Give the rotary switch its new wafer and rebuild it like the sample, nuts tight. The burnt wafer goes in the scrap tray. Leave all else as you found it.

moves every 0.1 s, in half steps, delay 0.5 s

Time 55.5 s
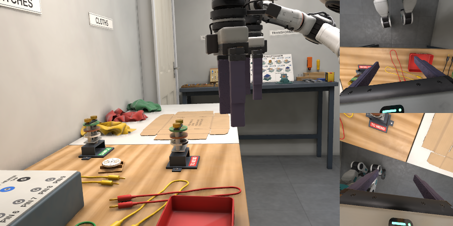C510 R561533500500600500500500600128e626483533 L529532413500600500500500400128e553480343

hold
B501500496
B505500486
B510500473
B514499460
R500500502 L500500502 B518499449
R502500502 L501500504 B521499439
B523499433
B525498429
R503500501 B525498427
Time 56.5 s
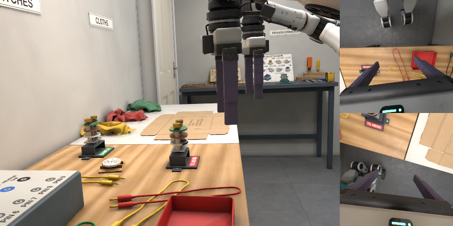C510 R564533504500600500506500600128e629483533 L527532419500600500494500400128e549480347

B524498428
B523499433
B521499439
B518499448
R500500500 B515499458
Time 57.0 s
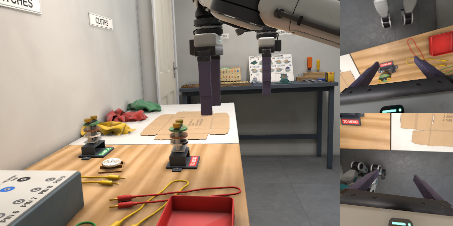C510 R580533521500600500531500595128e650484533 L523532448500600500469500405128e527480371

B510500471
R497500500 L499500498 B505500484
L499500496
R499500498
hold
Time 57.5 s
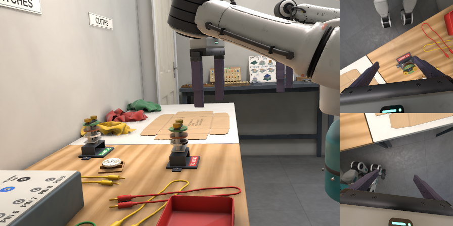C510 R599533533500600499552501585128e670484528 L526532475500600500448500415128e512480401

hold
hold
L476502496500508500482
L451506493500516500460
L427510489500524500460
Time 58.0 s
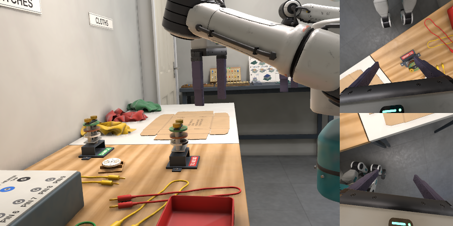C510 R602533534500600500556500583128e675483525 L527532479500600500444500417128e509480408

L412512485500530500460
L406512485500530500460
L408510486500530500460
L427508489501524502471
L450506491500518503500
L475502497
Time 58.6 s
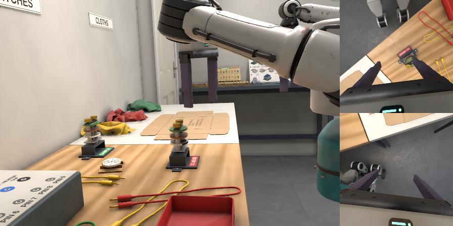C510 R602533534500600500556500583128e674483525 L517534478500600500435500424103e506482405

hold
hold
L500500500500500500500
L500500500
hold
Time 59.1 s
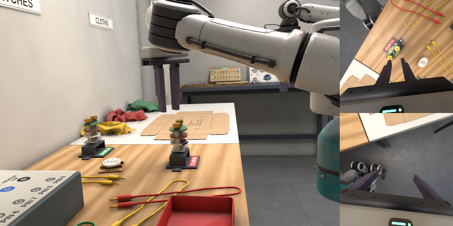C510 R602533534500600500556500583128e675483525 L496536475500600500418500442034e502486402

R500500500498502501500
R497502502498504504500
R494506505497508505500
R489510506493514508500e505516503
R483514508491520512500e508526504
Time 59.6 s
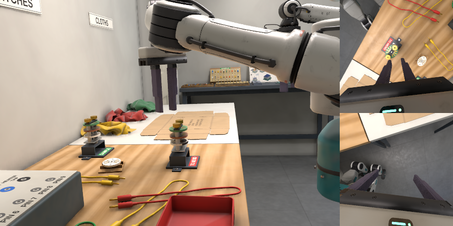C510 R602533534500600500556500583128e674483525 L495536475500600500418500443034e502486402

R479516509490522516500e509536505
R475518510487524516500
R467520510485528517500
R456524509482532519500
R447524507479532519500e488560517
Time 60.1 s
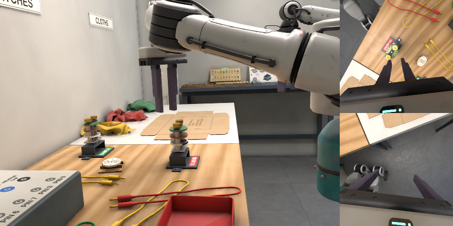C510 R601534535496600497561505579128e675486526 L495536475500600500418500443034e502486402

R438524503476532519500e479558519
R428526499474530518500e474562518
R415522493472530517500e457568523
R405518486470528514500e446552525
R395514476470524511500e437542524
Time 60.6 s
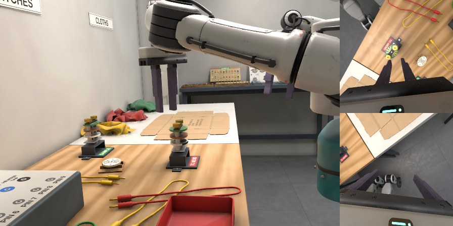C510 R592540538477596487577526559128e676499529 L495536475500600500418500443034e502486402

R391508469473522508500e431536522
R391504459475518504500e422524521
R395502451479514499500e415514519
R403502449482510494500e413500515
R418502448487506490500e417484512
